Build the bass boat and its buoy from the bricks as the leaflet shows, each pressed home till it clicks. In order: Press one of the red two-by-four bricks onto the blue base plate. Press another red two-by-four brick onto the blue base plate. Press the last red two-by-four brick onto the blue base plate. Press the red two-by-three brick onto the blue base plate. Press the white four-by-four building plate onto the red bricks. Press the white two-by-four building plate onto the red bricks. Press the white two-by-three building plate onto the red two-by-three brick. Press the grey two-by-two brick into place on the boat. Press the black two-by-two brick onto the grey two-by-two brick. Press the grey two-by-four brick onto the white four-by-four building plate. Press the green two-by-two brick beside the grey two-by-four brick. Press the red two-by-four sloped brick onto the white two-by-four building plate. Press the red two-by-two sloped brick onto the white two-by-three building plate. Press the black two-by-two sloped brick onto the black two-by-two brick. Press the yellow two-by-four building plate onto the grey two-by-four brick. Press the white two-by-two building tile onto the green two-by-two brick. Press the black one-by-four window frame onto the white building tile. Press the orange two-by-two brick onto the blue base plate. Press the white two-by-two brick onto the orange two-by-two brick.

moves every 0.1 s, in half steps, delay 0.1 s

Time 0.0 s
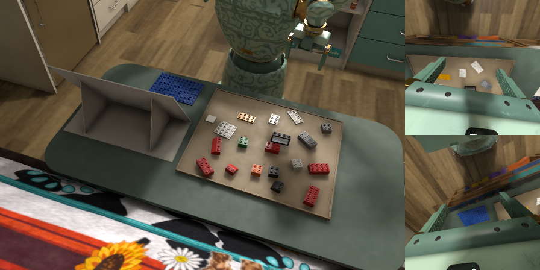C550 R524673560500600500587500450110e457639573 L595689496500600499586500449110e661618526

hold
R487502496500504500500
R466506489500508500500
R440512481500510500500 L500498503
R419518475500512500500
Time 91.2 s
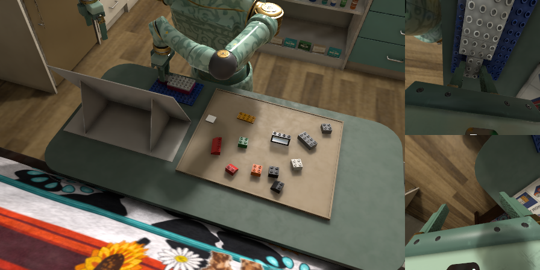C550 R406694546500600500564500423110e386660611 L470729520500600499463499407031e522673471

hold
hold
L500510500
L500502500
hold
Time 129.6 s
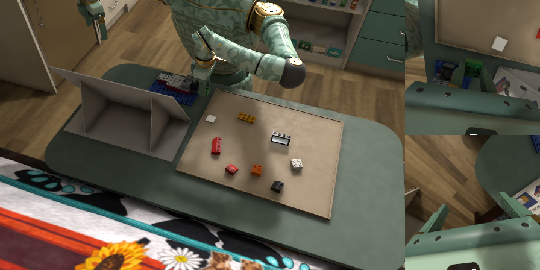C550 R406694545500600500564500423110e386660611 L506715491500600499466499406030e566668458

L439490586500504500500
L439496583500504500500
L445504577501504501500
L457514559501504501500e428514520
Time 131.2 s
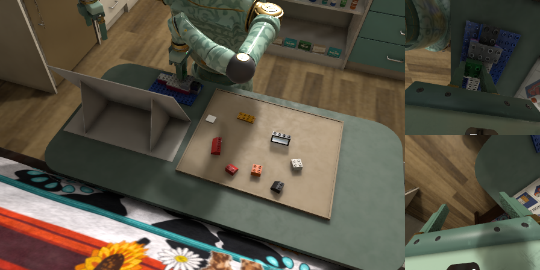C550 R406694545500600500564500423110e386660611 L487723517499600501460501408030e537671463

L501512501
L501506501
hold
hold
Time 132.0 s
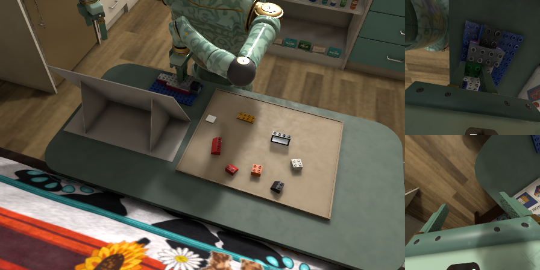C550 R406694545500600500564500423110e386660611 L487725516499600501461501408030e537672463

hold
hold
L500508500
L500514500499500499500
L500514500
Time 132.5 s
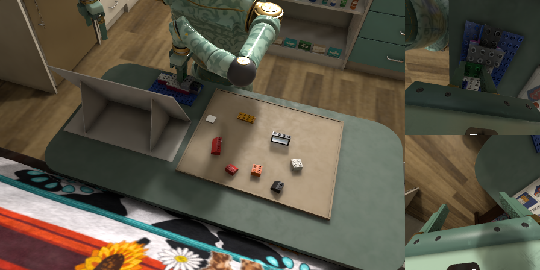C550 R406694546500600500564500423110e386660611 L487726516499600501461501408030e537673463

L500514500
hold
hold
L500508500
L500502500
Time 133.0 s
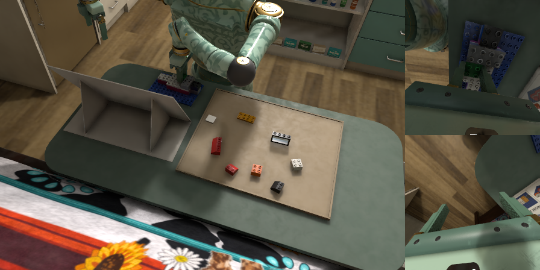C550 R406694546500600500564500423110e386660611 L487726516500600501461500408030e537672463

hold
hold
L501500501500500500512
hold
hold
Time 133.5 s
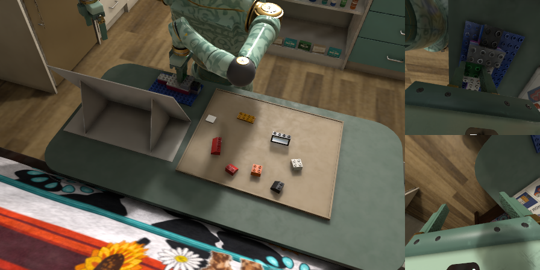C550 R406694545500600500564500423110e386660611 L487726516500600501461501408042e537672463

L500500500
L501496499
L504472496
L511448488500498500538e517462494
L532446461500494500500e552466484
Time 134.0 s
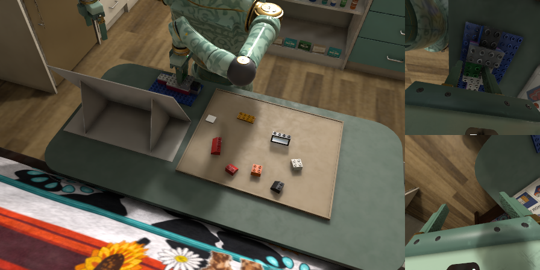C550 R406694545500600500564500423110e386660611 L488722516499600501461500408042e539668463

L553460434500492500500e591478474
L562478415500492500500e610496475
L562494410499490499500
L558504406500490497500
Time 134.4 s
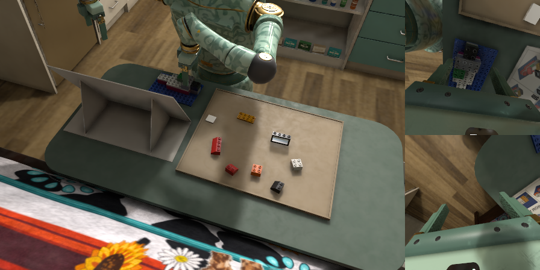C550 R406694545500600500564500423110e386660611 L499715501499600501467500406080e561666458

L553506404501490499500
L549508400500490500500
L545508396499492499500
L539508393499492499500
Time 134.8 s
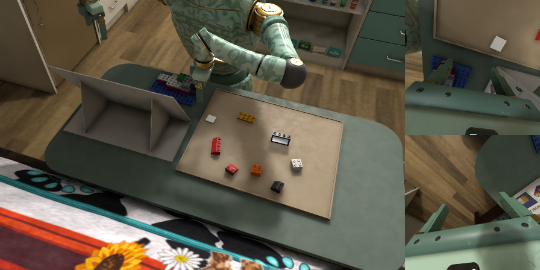C550 R406694545500600500564500423110e386660611 L510716479499600501474501404080e581671459

L535508392497490500500e547524512
L528510391497490500500
L523510389499490499500
L519514391499490499500
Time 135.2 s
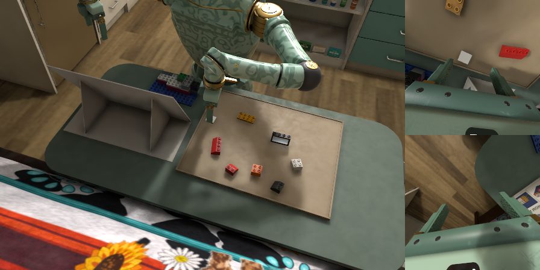C550 R406694545500600500564500423110e386660611 L517718456499600501480501402080e589675461

L514518399497490500500
L508524422497492500500
L505526446497494500500
L501516473497496500500
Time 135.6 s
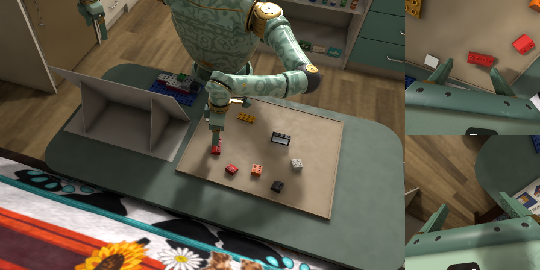C550 R406694545500600500564500423110e386660611 L520722437500600501487501401080e588678460

L500506492
hold
hold
L499512501
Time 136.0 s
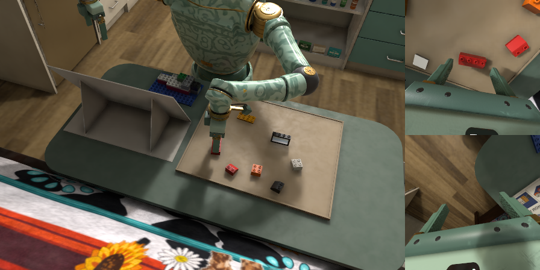C550 R406694545500600500564500423110e386660611 L520724435499600500488500401080e587679460

L497524503
L499530504500498500500
L500530503
L501524501
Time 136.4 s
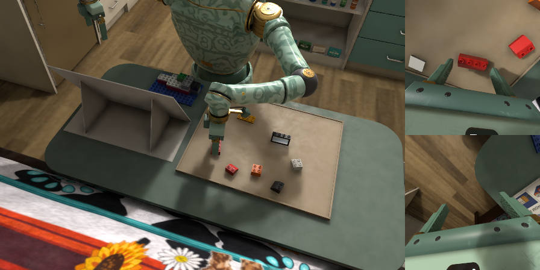C550 R406694545500600500564500423110e386660611 L520729435500600500489500401080e587682461

L500516500
L499508501
hold
hold
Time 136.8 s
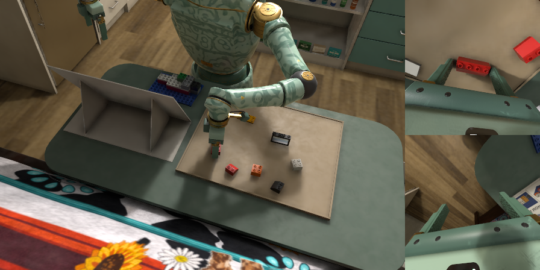C550 R406694545500600500564500423110e386660611 L520733435500600500489500401080e587683461

L501498501500500500460
L501498501500500500460
L500498500500500500460
L500500500500500500490
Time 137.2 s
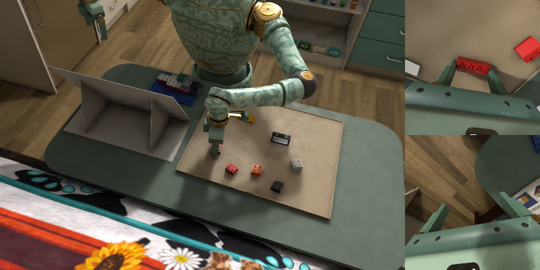C550 R406694545500600500564500423110e386660611 L520733435500600500489500401063e587683461

L501500501500500500490
L501498501500500500490
hold
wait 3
L500476511500502500500
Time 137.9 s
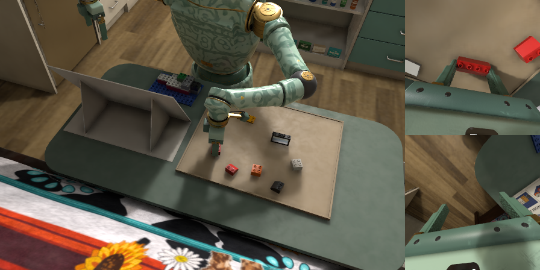C550 R406694545500600500564500423110e386660611 L520733435500600500489500401063e587683461

L502454527500504500500
L501450557500508500500
L499458582500508500500
L495470598501508499500
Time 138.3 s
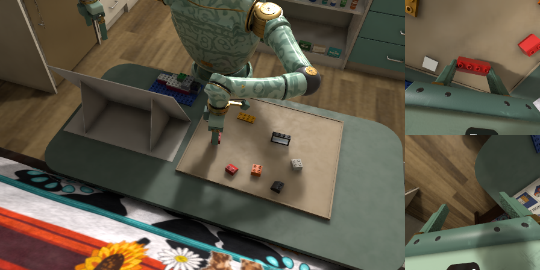C550 R406694545500600500564500423110e386660611 L519723446499600499484499401063e590678461

L489478603503508500500
L483484604503508500500
L476488602501508499500
L469488601501508499500
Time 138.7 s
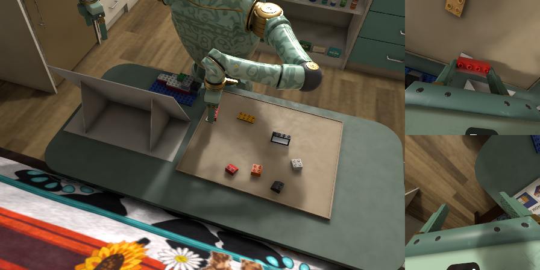C550 R406694545500600500564500423110e386660611 L515719468500600499478499402063e587673460

L464488598503508500500
L456488597503510500500
L449488593500510500500e408484492
L444488587500508500500
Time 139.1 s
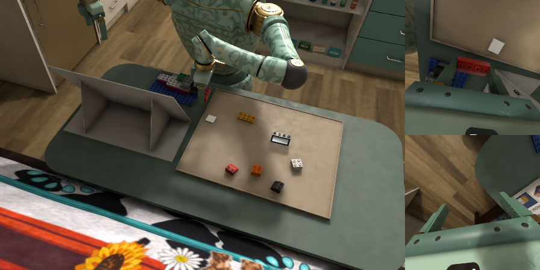C550 R406694545500600500564500423110e386660611 L506717488500600499472499404063e571669458

L438488585501508501500
L431488580501508501500
L426490576501508501500
L425496569501508501500e394496529
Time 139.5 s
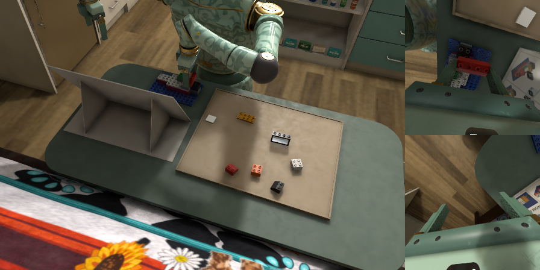C550 R406694545500600500564500423110e386660611 L491714506500600500466500406063e547664460

L428504561501508501500e406508531
L444514543501508501500e428518528
L464520529500506503500e458520518
L483516514
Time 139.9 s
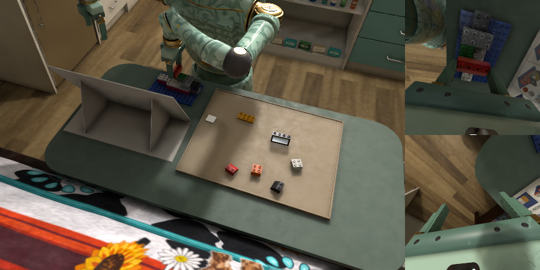C550 R406694545500600500564500423110e386660611 L479717515500600500461500408063e532666466

hold
L500500500500500500500
L500498500
hold
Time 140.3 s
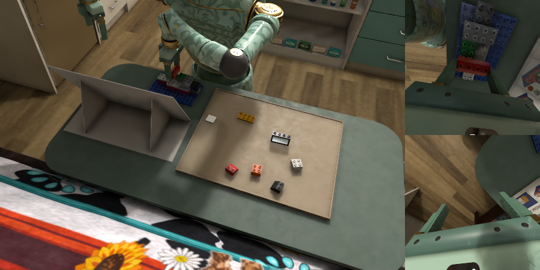C550 R406694545500600500564500423110e386660611 L478718516500600500461500408063e531667466

L499504501
L497512503503500500500
L497518503
L501522501
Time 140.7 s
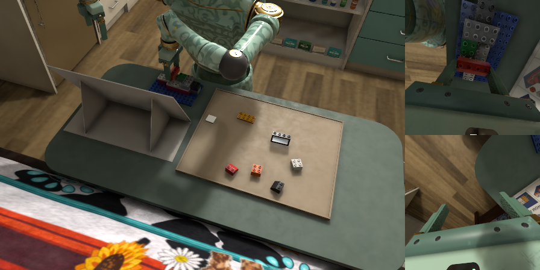C550 R406694545500600500564500423110e386660611 L478720516500600501461501408063e531669466

L503522500
L503518500
L503514500
L501512501
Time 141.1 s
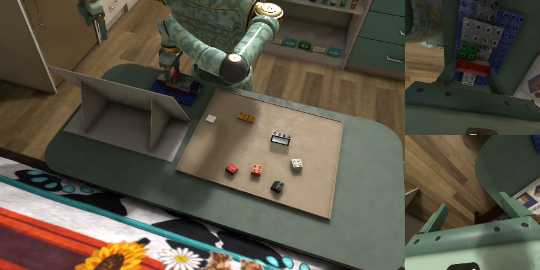C550 R406694545500600500564500423110e386660611 L478725516500600501461501408063e531672466

hold
L500502500
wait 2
L500510500
L500516500499500501500
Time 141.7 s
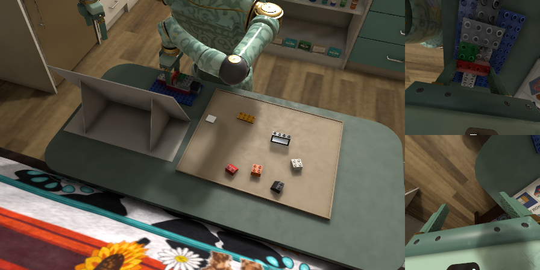C550 R406694546500600500564500423110e386660611 L478725516500600501461501408063e531673466

L500522500
L500526500
hold
hold
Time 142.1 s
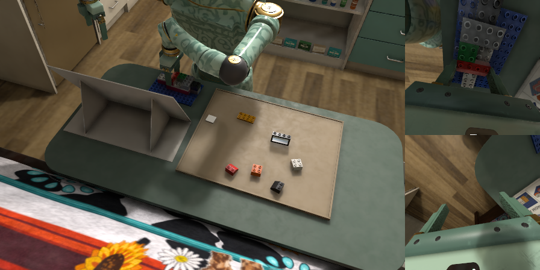C550 R406694546500600500564500423110e386660611 L478726516499600500461500408063e531674466

L500510500
L500502500e500508500
L501500501
L501500501
hold
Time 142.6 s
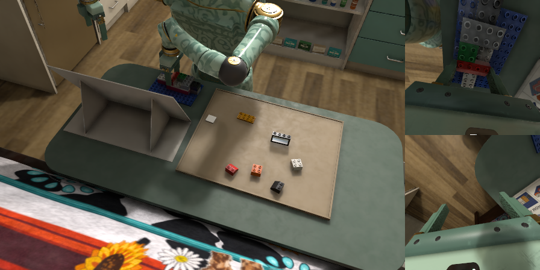C550 R406694545500600500564500423110e386660611 L478726516499600501461500408063e531674466

hold
L500500500500500500511
hold
hold
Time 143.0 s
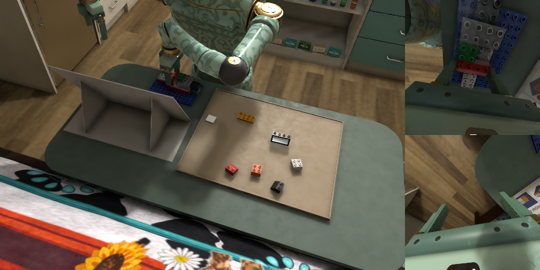C550 R406694545500600500564500423110e386660611 L478726516499600501461500408074e531674466

hold
L501494501
L504474499
L508452491500504500474
L524448476500516500500
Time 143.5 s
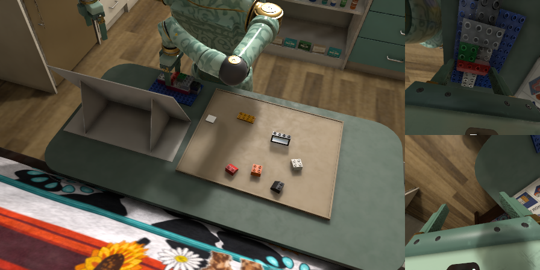C550 R406694545500600500564500423110e386660611 L479723515499600501461500408074e532670465

L540456461500528500500
L551472450501536499500e567504473
L556486442500538497500e575520475
L555496440499536499500
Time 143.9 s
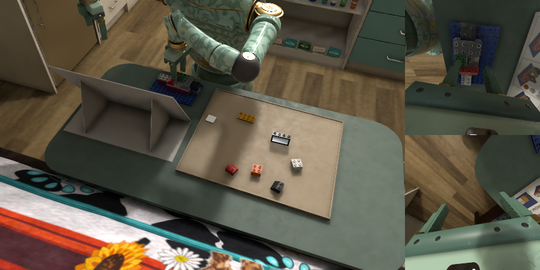C550 R406694545500600500564500423110e386660611 L487715506499600501442500419048e546670460

L554502438500536500500
L551504435501536499500
L550504434500536497500
L548504435499536499500e571530499
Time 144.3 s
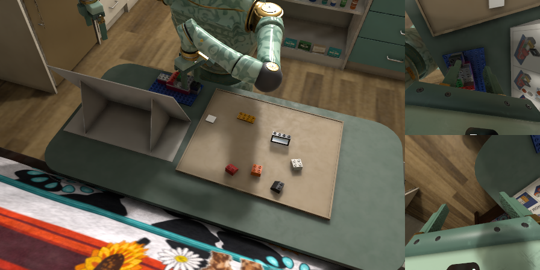C550 R406694545500600500564500423110e386660611 L499715492499600501422500437048e563675458

L547504434499536499500e568534502
L544506431499536499500
L541506429500536500500
L540504427500536500500
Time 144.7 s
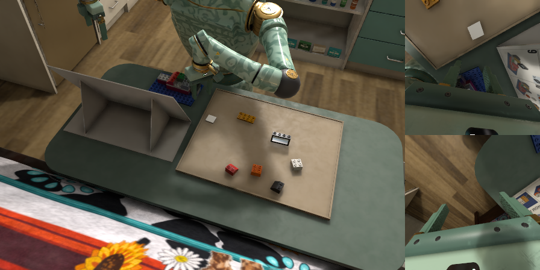C550 R406694545500600500564500423110e386660611 L509716477500600501408500461048e577682459

L540504427499536499500e551508510
L537504427499536499500e543506511
L534502427500536500500e536506509
L534504424500536500500e531506508
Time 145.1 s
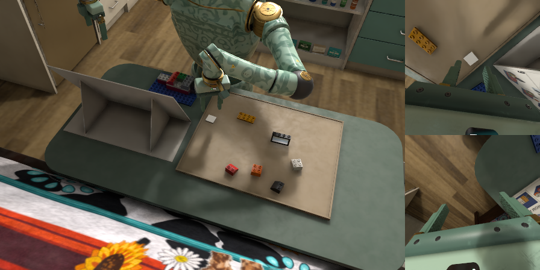C550 R406694545500600500564500423110e386660611 L517717462500600501401500487048e587684461

L531504422497536500500
L528504425497536500500
L527502423497536500500e507506504
L524504420500536500500e501504501
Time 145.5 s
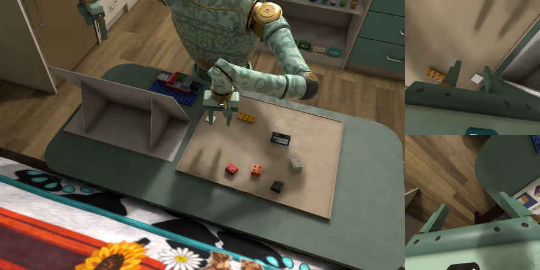C550 R406694545500600500564500423110e386660611 L524718445500600501401500514048e590686462

L523502419499536501500e493504499
L518504420497536500500e486506497
L517504419497536500500e477508495
L516508421497536500500e470508493
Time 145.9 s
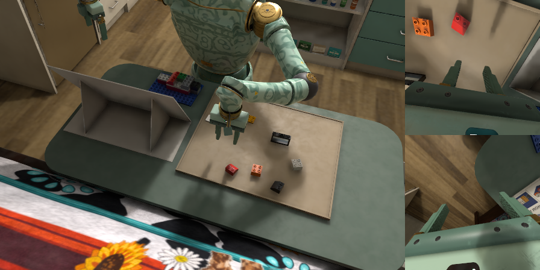C550 R406694545500600500564500423110e386660611 L529719427500600501408500540048e587687462

L514512422497536500500e467510494
L509518439497532500500
L504522459497524500500
L501514479497514500500
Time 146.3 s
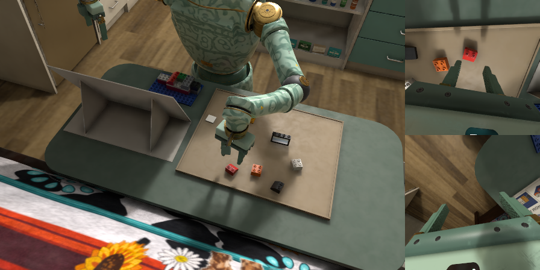C550 R406694545500600500564500423110e386660611 L532723413500600501421499562048e581689461

hold
hold
hold
L501512504
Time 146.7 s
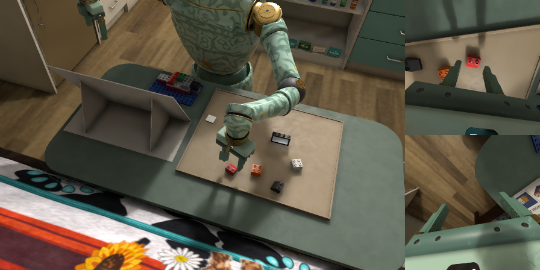C550 R406694545500600500564500423110e386660611 L532724411500600500424500565048e580690461

L502524507
L500532506
L499532504
L500526503
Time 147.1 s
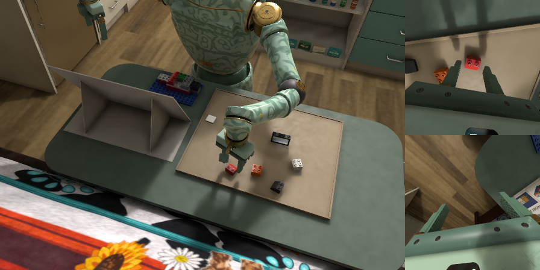C550 R406694545500600500564500423110e386660611 L532730412500600500424500565048e581694462

L501516501
L501508501
hold
hold
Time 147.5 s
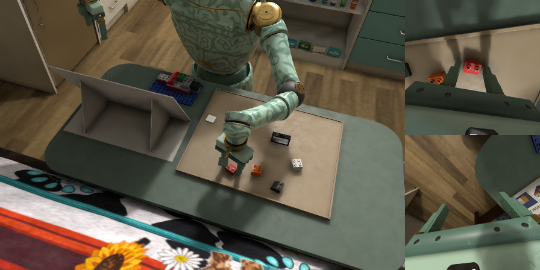C550 R406694545500600500564500423110e386660611 L532733412500600500424500565048e581696462

L500498500500500500460
L500498500500500500460
L501498501500500500461
hold
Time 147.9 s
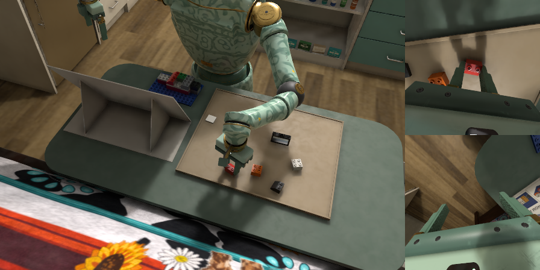C550 R406694545500600500564500423110e386660611 L532733412500600500424500565031e581696462

hold
hold
L499476513500488500500
L498454531500476500500
L494450558500468500500
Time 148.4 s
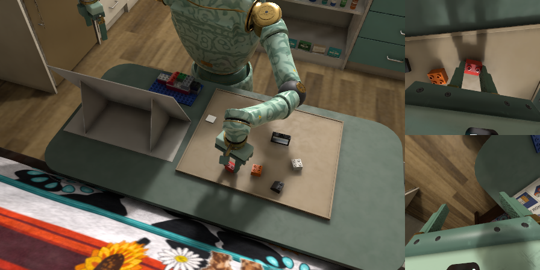C550 R406694545500600500564500423110e386660611 L532728415500600500418500558031e583693462

L490462582501464501500
L488474594503462500500
L485484599503462500500
L481490601503462500500
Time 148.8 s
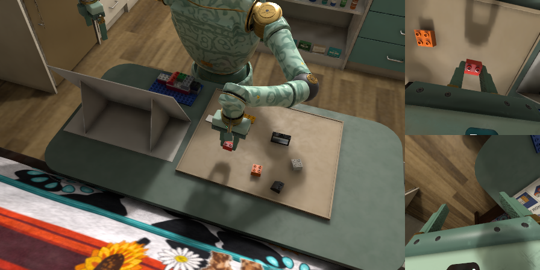C550 R406694545500600500564500423110e386660611 L529722433500600499406501533031e592686463

L478490598503462500500
L472490595503462500500
L469492595503462500500
L466492593503462500500
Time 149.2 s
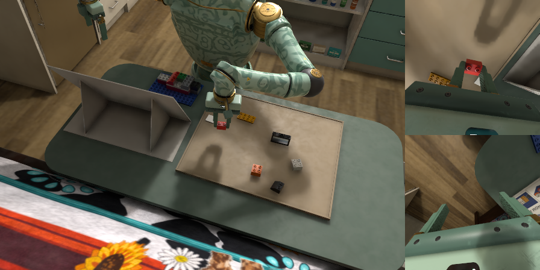C550 R406694545500600500564500423110e386660611 L523720453500600499400500505031e592681462

L463490593501462501500
L459490591501462501500
L456492588501462501500
L451492586500462500500
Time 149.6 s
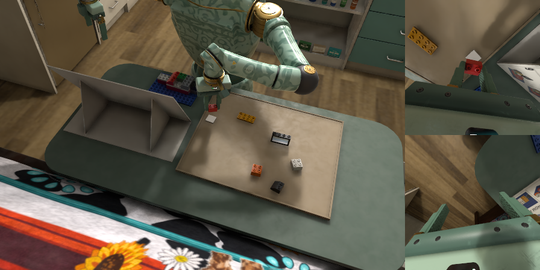C550 R406694545500600500564500423110e386660611 L514718472500600500403500477031e584676459

L448490583500462500500
L446490582501462501500e415474493
L443490579501462501500
L438490576501462501500
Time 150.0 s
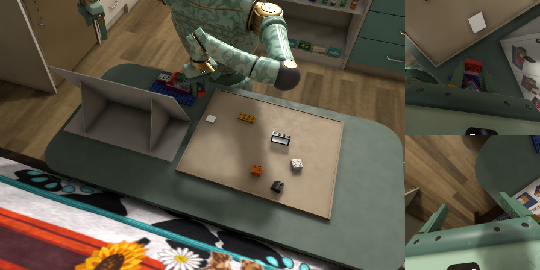C550 R406694545500600500564500423110e386660611 L502716490500600500413500450031e565669457

L436490572500462500500
L435492570500462500500
L431492569500464503500
L426494565500462503500e407476533
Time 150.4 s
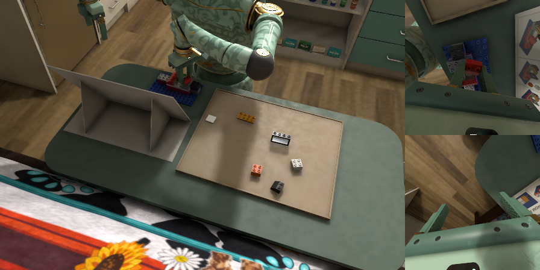C550 R406694545500600500564500423110e386660611 L487715505500600500430500428031e544661462

L426498562500462503500e410482538
L426512559500462503500e414492543
L430524552500464503500
L451534536500472503500
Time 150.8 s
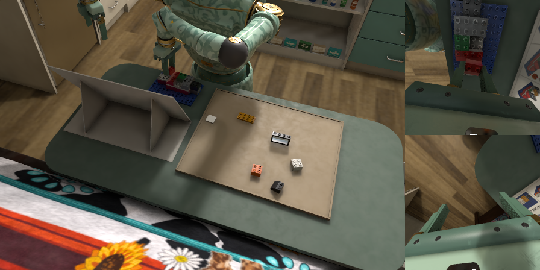C550 R406694545500600500564500423110e386660611 L471717518501600500453500412031e526658471

L473538519500482503500
L490526507501490501500
L497510503
hold
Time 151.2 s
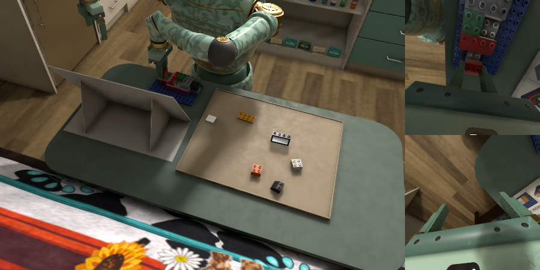C550 R406694545500600500564500423110e386660611 L468723520500600500462500408031e522661472

hold
L500502503501500501500
L497506506503500503500
L497508506
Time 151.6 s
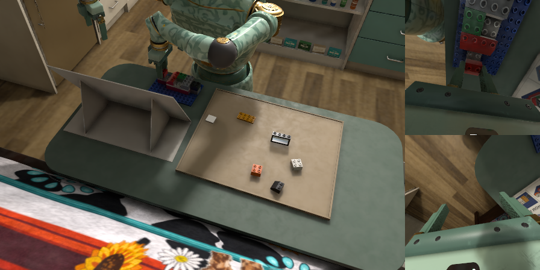C550 R406694545500600500564500423110e386660611 L467724521499600501461501408031e522662472

L500510503
L501508501
L501506501
L500504500
